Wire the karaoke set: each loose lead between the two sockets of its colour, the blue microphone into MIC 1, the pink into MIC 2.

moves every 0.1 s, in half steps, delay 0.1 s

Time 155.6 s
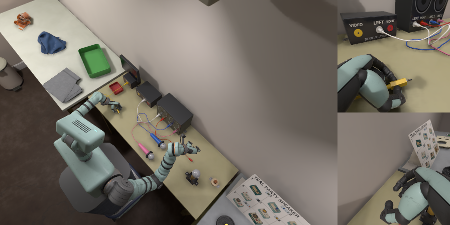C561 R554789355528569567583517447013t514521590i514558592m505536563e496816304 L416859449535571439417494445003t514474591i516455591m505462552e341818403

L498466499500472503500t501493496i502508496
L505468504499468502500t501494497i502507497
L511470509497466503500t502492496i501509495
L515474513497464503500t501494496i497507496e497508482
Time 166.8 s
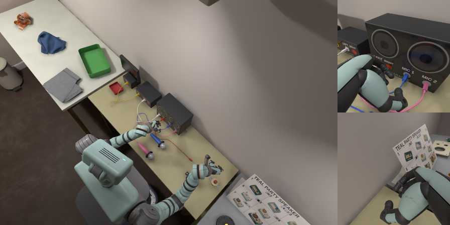C561 R588790324528569567583517448013t514521590i514558592m505536563e527816276 L504827398568572491503485401014t514479590i514442591m505464562e409829364

B501481500
hold
hold
hold
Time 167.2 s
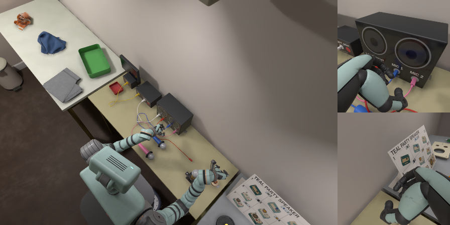C561 R592789320528569567584517448013t514521590i514558592m505536563e533816270 L509827394569572491503485401014t514479590i514442591m505464562e415829358

hold
hold
hold
hold
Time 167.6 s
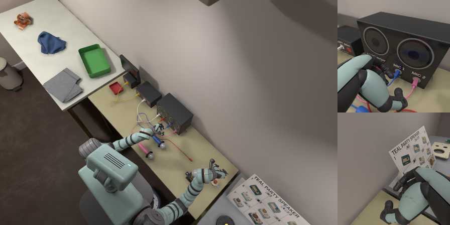C561 R592789320528569567583517448013t514521590i514558592m505536563e534816269 L509827394569572491503485401014t514479590i514442591m505464562e416829358

hold
hold
L505502494500504500500
L514506486501508498500
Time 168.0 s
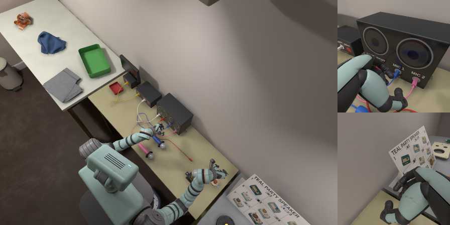C561 R592789320528569567583517448013t514521590i514558592m505536563e534816269 L509827394569572491503485401014t514479590i514442591m505464562e416829358

L524510478503512500500
L533514473503516500500
L542518465503520500500
L552522457504524498500e517492520
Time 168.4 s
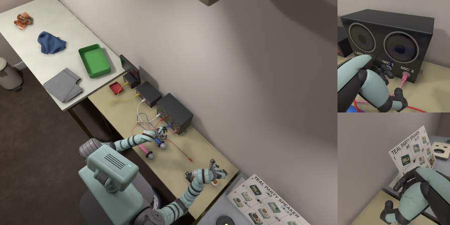C561 R592789320528569567583517448013t514521590i514558592m505536563e534816269 L516831389567572485492486401014t514479590i514442591m505464562e417828359

L561526449503528497500e522488524
L566528446503530497500
L569528443503532497500
L570530442505532497500
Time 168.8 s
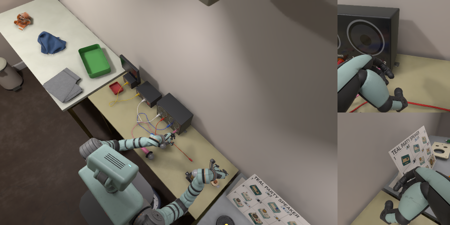C561 R592789320528569567583517448013t514521590i514558592m505536563e534816269 L530837377564572472471489405014t514479590i514442591m505464562e422826363

L569530443504530495500e545482517
L565530445503530497500e549476520
L557530451503528497500e548470530
L548530459501526496500e544468529
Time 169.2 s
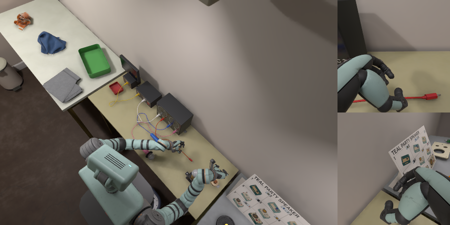C561 R592789320528569567583517448013t514521590i514558592m505536563e533816269 L545845364557572461450493414014t514479590i514442591m505464562e433822366

L536530470501522496500e537476515
L527528478501518498500e530482507
L516524484501512498500e522488505
L506516492501508498500e513494503
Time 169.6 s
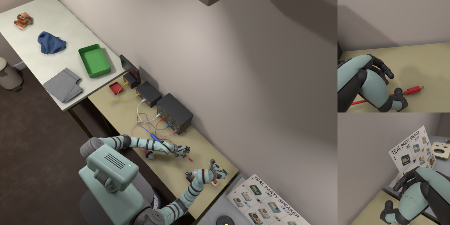C561 R592790320528569567583517448013t514521590i514558592m505536563e533816269 L553852358552571453437495422014t514479590i514442591m505464562e441817369

L503506497
hold
hold
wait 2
L505504494
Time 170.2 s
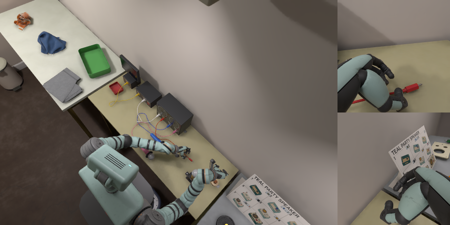C561 R592789320528569567583517448013t514521590i514558592m505536563e533816269 L554854357551571452435496424014t514479590i514442591m505464562e442817370

L514510486
L521516481
L522520480
L517522483
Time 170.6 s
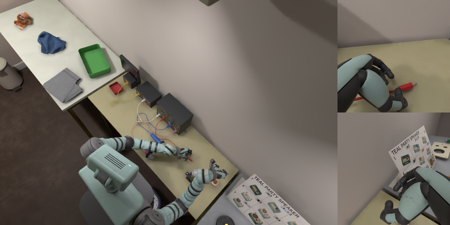C561 R592789320528569567583517448013t514521590i514558592m505536563e533816269 L558858354551571452435495424014t514479590i514442591m505464562e446816366

L510522488
L506518492
L503512497
L500504497
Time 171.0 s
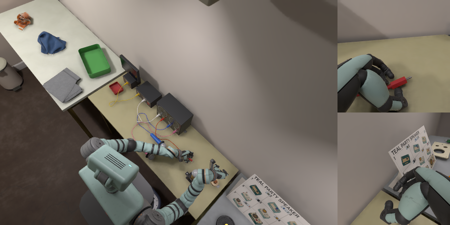C561 R592789320528569567583517448013t514521590i514558592m505536563e533816269 L560863352551571452435496424013t514479590i514443591m505464562e450816362

hold
hold
Lt500498500i500502501
Lt500496500i500504501
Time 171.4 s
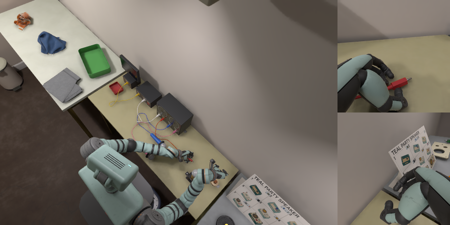C561 R592789320528569567583517448013t514521590i514558592m505536563e534816269 L560863352551571452435496424013t514479590i514442591m505464562e450816362

hold
Lt500497500i500504501
Lt500497500i500504501
Li500504501
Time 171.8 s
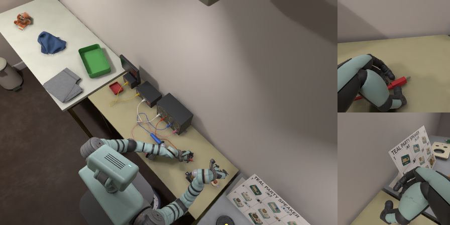C561 R592789320528569567583517448013t514521590i514558592m505536563e534816269 L561863352551571452435496424008t515476590i515446591m505464562e450816362

Lt500499500i500504500
Lt500503500i501504500
Li501504500
Li500504501
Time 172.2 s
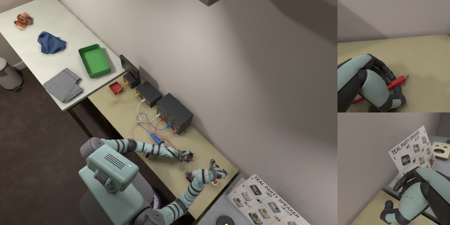C561 R592789320528569567583517448013t514521590i514558592m505536563e534816269 L561863352551571452435496424006t515475590i516450591m505464562e451816362

Li500504501
Li500504501
Li501504500
Lt500497499i500501499
